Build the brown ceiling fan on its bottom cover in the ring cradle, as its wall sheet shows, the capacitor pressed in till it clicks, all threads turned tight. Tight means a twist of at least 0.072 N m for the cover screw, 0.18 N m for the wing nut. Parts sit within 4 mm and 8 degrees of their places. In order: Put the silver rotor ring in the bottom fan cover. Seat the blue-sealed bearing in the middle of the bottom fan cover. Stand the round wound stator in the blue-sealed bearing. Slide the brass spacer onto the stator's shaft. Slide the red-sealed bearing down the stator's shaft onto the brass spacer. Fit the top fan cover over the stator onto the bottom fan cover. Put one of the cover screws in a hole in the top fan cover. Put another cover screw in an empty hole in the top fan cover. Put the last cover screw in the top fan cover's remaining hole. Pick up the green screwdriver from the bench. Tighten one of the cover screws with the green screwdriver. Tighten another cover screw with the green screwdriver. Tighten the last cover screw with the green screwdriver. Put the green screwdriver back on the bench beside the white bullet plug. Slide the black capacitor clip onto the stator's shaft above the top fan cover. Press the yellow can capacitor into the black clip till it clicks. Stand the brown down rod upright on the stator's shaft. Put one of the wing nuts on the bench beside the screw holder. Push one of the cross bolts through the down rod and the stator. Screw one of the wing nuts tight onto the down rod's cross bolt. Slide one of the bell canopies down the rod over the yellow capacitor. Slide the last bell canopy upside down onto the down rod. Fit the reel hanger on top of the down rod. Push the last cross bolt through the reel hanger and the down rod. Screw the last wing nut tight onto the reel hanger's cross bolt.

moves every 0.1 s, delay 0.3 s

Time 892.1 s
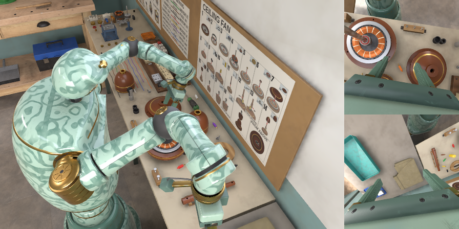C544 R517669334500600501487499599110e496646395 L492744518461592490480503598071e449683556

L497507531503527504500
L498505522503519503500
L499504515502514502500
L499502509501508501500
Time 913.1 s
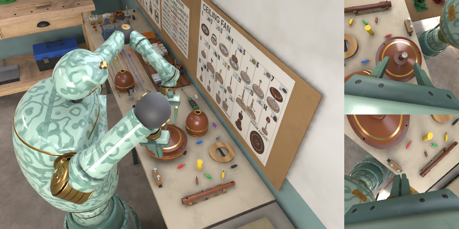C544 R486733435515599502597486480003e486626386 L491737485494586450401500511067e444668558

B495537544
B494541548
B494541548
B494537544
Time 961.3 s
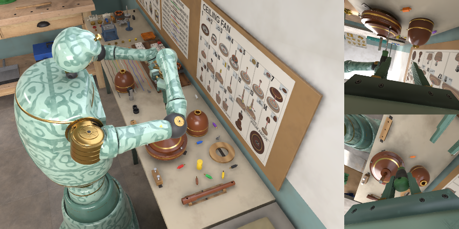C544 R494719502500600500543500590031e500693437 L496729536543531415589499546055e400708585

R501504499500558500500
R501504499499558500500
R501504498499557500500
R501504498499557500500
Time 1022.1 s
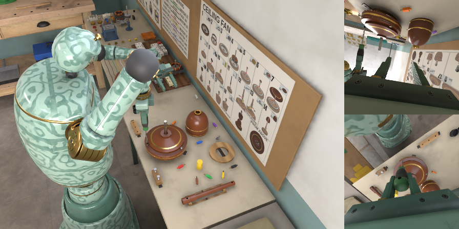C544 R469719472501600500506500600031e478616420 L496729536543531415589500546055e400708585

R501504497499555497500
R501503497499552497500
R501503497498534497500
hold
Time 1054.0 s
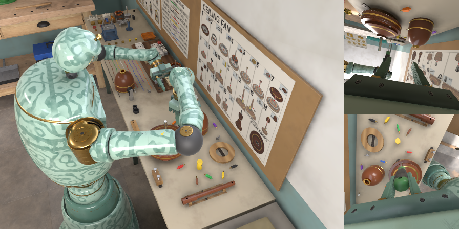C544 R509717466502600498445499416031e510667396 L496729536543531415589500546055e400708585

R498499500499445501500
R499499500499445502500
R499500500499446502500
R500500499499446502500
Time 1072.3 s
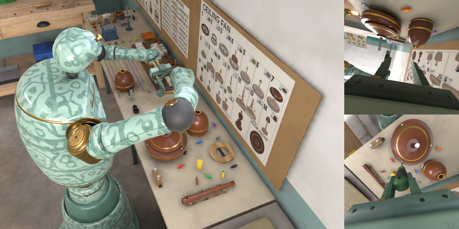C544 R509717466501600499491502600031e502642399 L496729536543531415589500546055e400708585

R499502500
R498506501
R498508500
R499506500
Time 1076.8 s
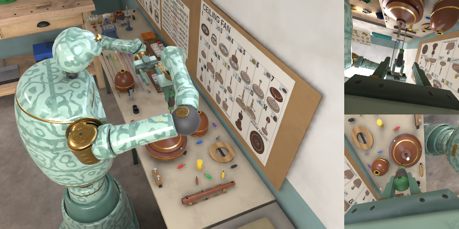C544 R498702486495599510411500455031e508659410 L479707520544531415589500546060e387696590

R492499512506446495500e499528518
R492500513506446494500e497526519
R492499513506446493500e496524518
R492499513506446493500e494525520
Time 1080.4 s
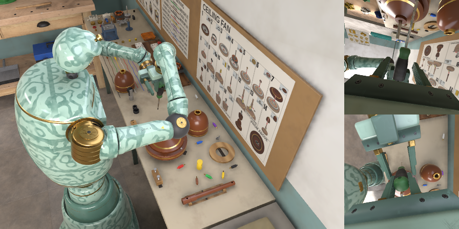C544 R486707507488597521589501545031e502690434 L485712507544530415589499545060e398702588

hold
L499500500500500500460
L499500500500500500460
L499499499500500500460
L500499499500500500469
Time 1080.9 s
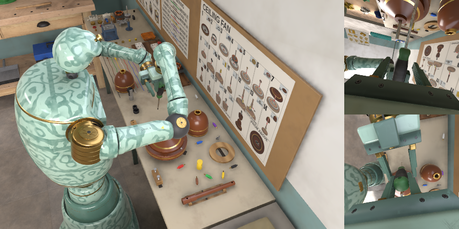C544 R486707507488597521589501545031e502690434 L486712506544530415589499545060e399703587

hold
hold
hold
hold
R499500500500500500524
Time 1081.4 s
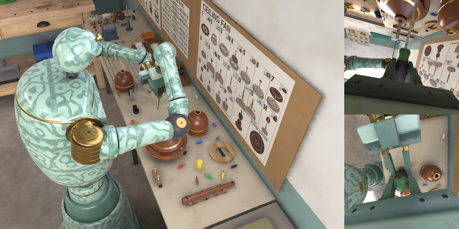C544 R486707507488597521589501545031e502690434 L486712506544530415589499545031e399703587

hold
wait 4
R501488497
R502477494
R503471493
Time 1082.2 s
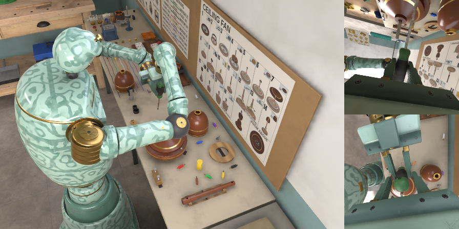C544 R486707507488597521589501545055e502690434 L486712506544530415589499545031e399703587

R503473494
R503478495
R502484496
R501491498
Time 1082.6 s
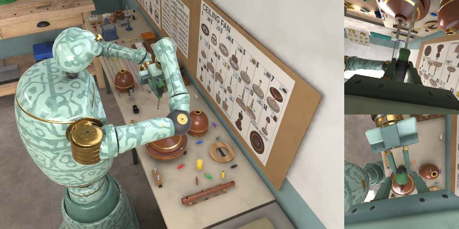C544 R487699505488597522589501545055e504684433 L486712506544530415589499545031e399703587

hold
hold
hold
L506508507505500502500
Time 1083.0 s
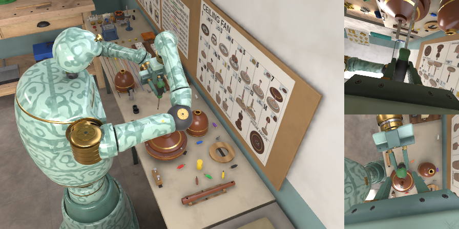C544 R488692504488597522589501545055e505677432 L486712506544530415589499545031e399703587

L514517516512499504500
L523527526520499506500
L529535534525498508500
R500499499 L534540540529498510500
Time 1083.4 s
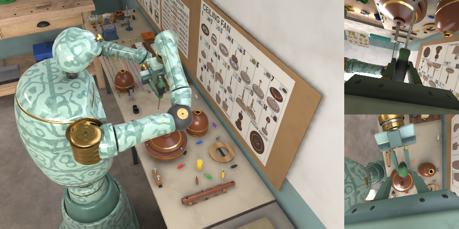C544 R488692504488597522589501545055e504677432 L488715508543535417589499545031e399703587

L537542544532498512500
L538543546533498512500
L537543546533498512500
L536542547533499512500
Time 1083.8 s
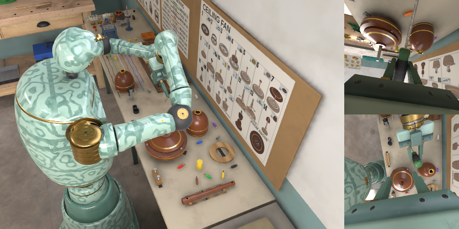C544 R488692504488597522589501545055e504677432 L500729523538566436589493545031e410699586

L536541547533499512500
L533541543530499511500e549495462
L528540536526499510500
L517535524518500506500
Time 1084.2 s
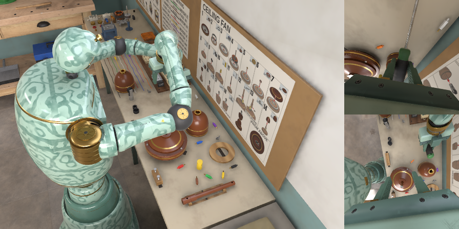C544 R488692504488597522589501545055e505677432 L515747542523593473590490542031e430695578

L508531511510500503500
L502524504
L500517501
L500509499
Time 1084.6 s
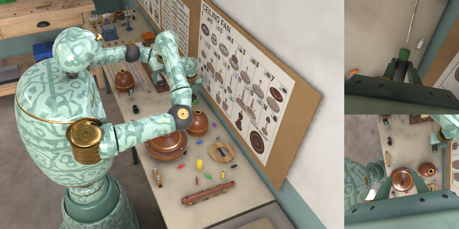C544 R488692503488597522589501545055e504677432 L525765556510599504591489540031e449697560

L500503499
hold
hold
L499500499
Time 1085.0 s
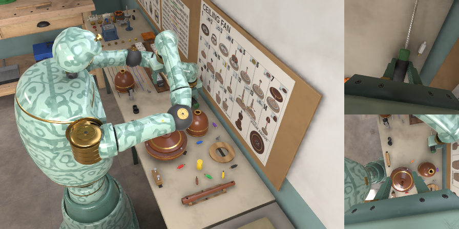C544 R488692504488597522589501545055e504677432 L526769556511599505591488539031e449699559

L499502499
L499503499
L500503499
L500503500
L499503500
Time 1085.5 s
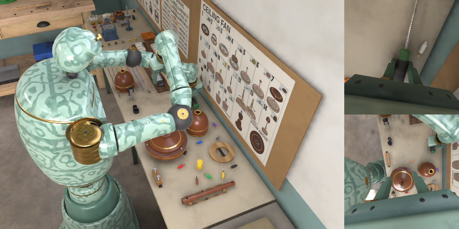C544 R488692503488597522589501545055e504677432 L525770556511599505591488539031e449699558

L499503500
L499503500
L500503500
L500503500
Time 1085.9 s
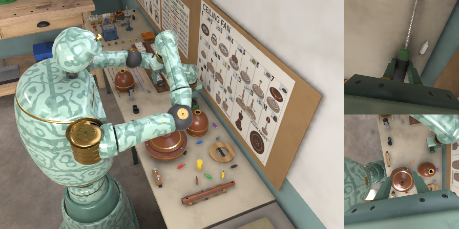C544 R488692503488597522589501545055e504677432 L525772556511599505591488539031e449700558

L500503500
L499499500
hold
hold
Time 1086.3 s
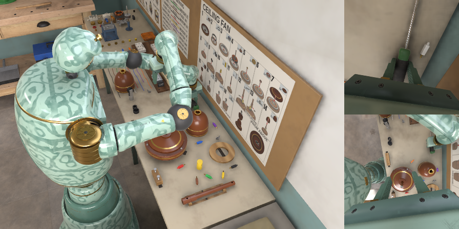C544 R488692503488597522589501545055e504677432 L525773556510599505591489539031e450701557

L500499500
hold
hold
L500499500500500500513
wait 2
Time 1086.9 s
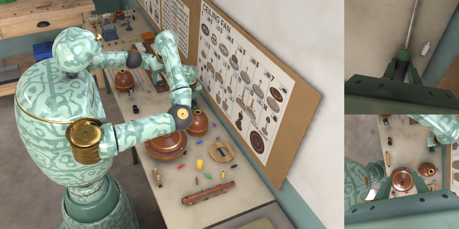C544 R488692503488597522589501545055e504677432 L525773556511599505591488539031e450701557

L499500499
hold
hold
L498489499500500500505
L496477499
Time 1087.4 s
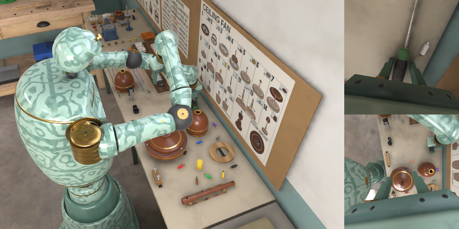C544 R488692504488597522589501545055e504677432 L525773556510599505591488539043e450701557

L490465498
L480462495500501500500
L462471493499502502500
L446485491499502503500
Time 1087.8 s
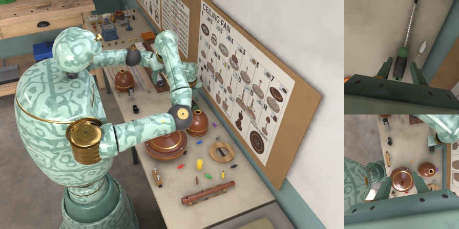C544 R488692503488597522589501545055e504677432 L524765555511599505591488539048e447697562

L436496489499502504500
L434501488498502504500e459494530
L434504488498503504500
L434505489498503504500
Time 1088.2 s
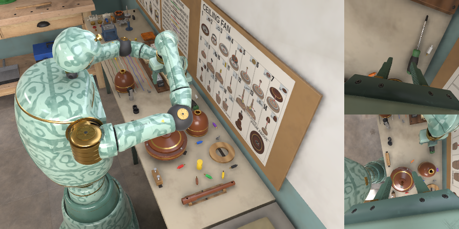C544 R488692504488597522589501545055e504677432 L504757552509599504592490537048e433693577

L434505489498503504500
L435504489498502504500
L441504489499502504500
L448504490499502504500
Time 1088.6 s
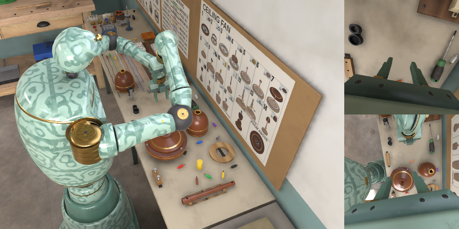C544 R488692503488597522589501545055e504677432 L481758548506600502594494534048e420692584

L460503493
L469502494499501502500
L478502496499501502500
L484501497
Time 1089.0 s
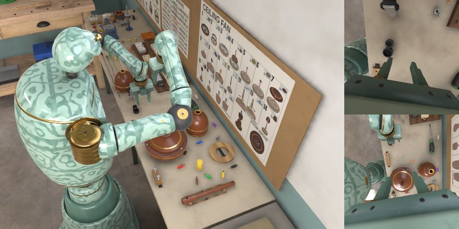C544 R488692503488597522589501545055e504677432 L458760544502600501595497531048e405691589

L491500498
L497500499
hold
hold
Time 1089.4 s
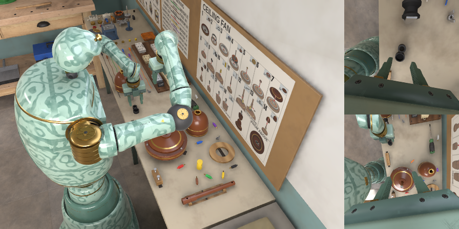C544 R488692503488597522589501545055e504677432 L450761542501600500595499530048e398691591

hold
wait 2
L499510498
L498520497
L498522498
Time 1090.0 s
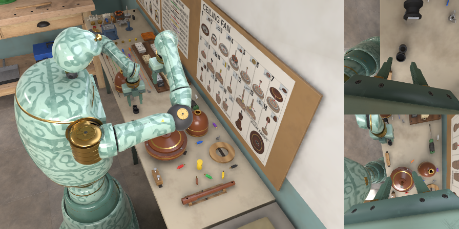C544 R488692503488597522589501545055e504677432 L450761542500600500595500530048e398691591

L499518499
L499514499500500500500
L500510499
L500505500
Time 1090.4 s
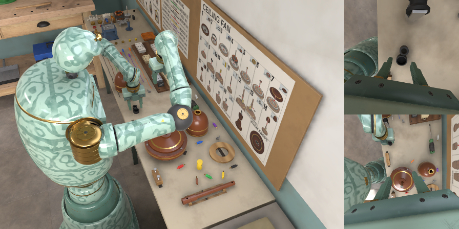C544 R488692504488597522589501545055e504677432 L449768541500600500595500530048e399694590

hold
hold
hold
L500500499
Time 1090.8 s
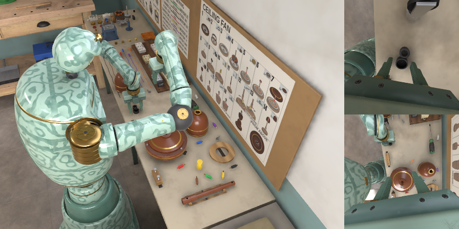C544 R488692504488597522589501545055e504677432 L449772541500600500595500530048e399696589

L500502499
L500503500
L499503500
L499503500
L500504500
L500504500
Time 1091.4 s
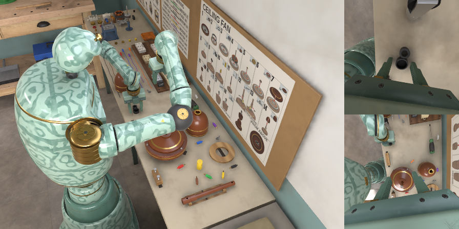C544 R488692503488597522589501545055e504677432 L449772541500600500595500530048e400696589

L499503499
L500500500
hold
L500500500
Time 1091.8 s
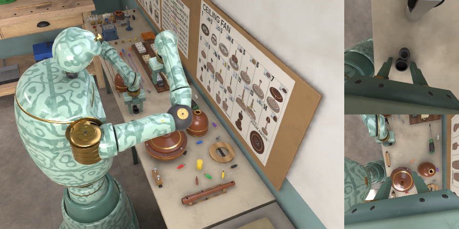C544 R488692503488597522589501545055e504677432 L449774541500600500595500530048e400697589

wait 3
L499498499
L499497499
L500497500
hold
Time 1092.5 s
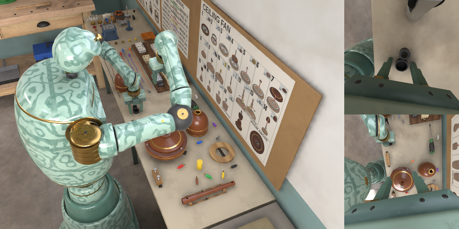C544 R488692503488597522589501545055e504677432 L449774541500600500595500530048e400697589

hold
hold
L499500499500500500460
L499500499500500500460
L500500500500500500467
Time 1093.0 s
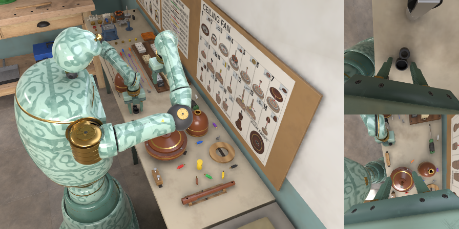C544 R488692503488597522589501545055e504677432 L449773541500600500595500530048e399697589

L500499500
hold
hold
hold
R506489497501501498500 L499488500
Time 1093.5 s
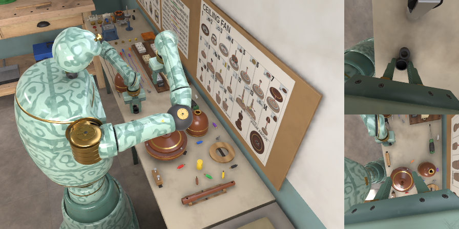C544 R488692503488597522589501545055e504677432 L449773541500600500595500530031e400697589

R513478495502501496500 L499474500
R521465492504502494500e504470485 L500459500
R527456490505502492500 L500448500
R533447488506503490500 L501439499
R534444487506503490500 L502435496
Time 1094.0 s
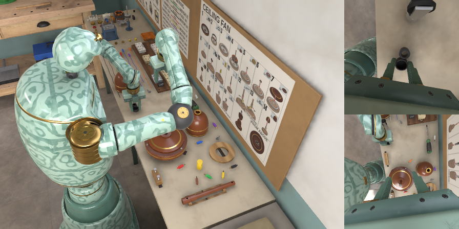C544 R491688503491597523590498544055e505674430 L449768541500600500595500530031e399694590

R533446488506503490500 L508438486
R530451489506503491500 L516444475
R524461491505502492500 L525459461500499501500
R518471493503502494500 L532475450500498501500
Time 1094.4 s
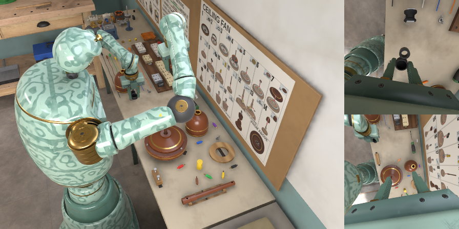C544 R505664497506595532590481540055e505655423 L450741540501600500595499531031e400681592

R513480495502501496500 L535489444500498501500
R508486497502501497500 L536496442
R504492498 L537499441499498499500
L537500440
